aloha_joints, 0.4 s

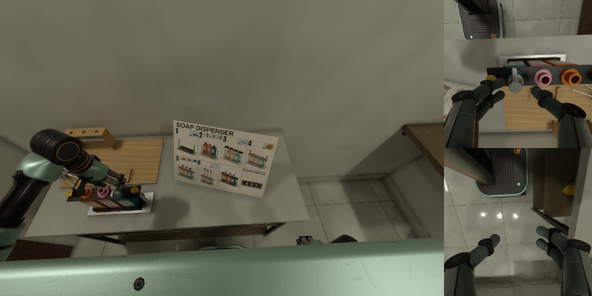R joints -58 31 134 17 -73 22, 129 -303 853, 0 0 -100, 100 0 0, 60, tips 0 -39 145, 12 38 146, -12 38 146. L joints -5 51 123 54 -106 -68, 371 372 1012, 0 0 -100, 8 100 0, 43, tips 0 30 145, 12 -30 147, -12 -30 147. Torso joints 830. Base. Camera 122 -3 1580, 56 -3 -83, -5 -100 0
[-0.079, 0.891, 2.148, 0.942, -1.851, -1.193, 0.34, 0.000, 0.030, 0.145, 0.012, -0.030, 0.147, -0.012, -0.030, 0.147, -1.011, 0.547, 2.334, 0.290, -1.266, 0.387, 0.47, 0.000, -0.039, 0.145, 0.012, 0.038, 0.146, -0.012, 0.038, 0.146, 0.830, 0.000, 0.000, 0.000]

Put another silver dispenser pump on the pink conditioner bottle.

[-0.031, 0.987, 2.191, 1.066, -1.871, -1.117, 0.36, 0.000, 0.031, 0.145, 0.012, -0.031, 0.146, -0.012, -0.031, 0.147, -1.011, 0.547, 2.334, 0.290, -1.266, 0.387, 0.48, 0.000, -0.039, 0.145, 0.012, 0.039, 0.147, -0.012, 0.039, 0.147, 0.830, 0.000, 0.000, 0.000]
